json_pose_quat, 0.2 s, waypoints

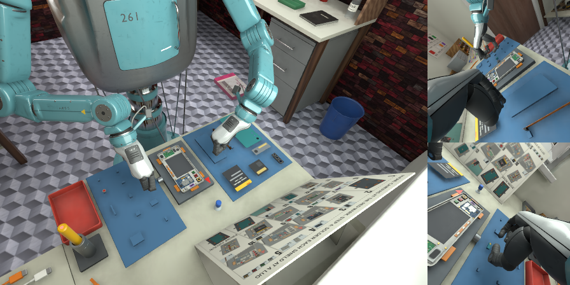R 409 -174 40, 0 0 -100, 100 -6 0, 9, tips 18 30 106, 18 64 107, 6 43 74. L 440 65 51, 0 0 -100, -9 100 0, 0, tips 21 -44 80, 17 -47 124, 6 -44 74. Base. Camera 761 -257 641, -47 42 -77, 58 81 9
{"right": {"position": [0.409, -0.174, 0.040], "rotation": [0.001, -0.728, -0.685, -0.002], "gripper": 0.009, "thumb": [0.018, 0.030, 0.106], "index": [0.018, 0.064, 0.107], "middle": [0.006, 0.043, 0.074]}, "left": {"position": [0.440, 0.065, 0.051], "rotation": [0.001, -0.045, 0.999, 0.000], "gripper": 0.000, "thumb": [0.021, -0.044, 0.080], "index": [0.017, -0.047, 0.124], "middle": [0.006, -0.044, 0.074]}, "base": [0.000, 0.000, 0.000]}

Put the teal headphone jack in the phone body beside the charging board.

{"right": {"position": [0.409, -0.174, 0.031], "rotation": [0.000, -0.728, -0.685, 0.000], "thumb": [0.017, 0.030, 0.106], "index": [0.017, 0.064, 0.107]}, "left": {"index": [0.017, -0.047, 0.125]}}
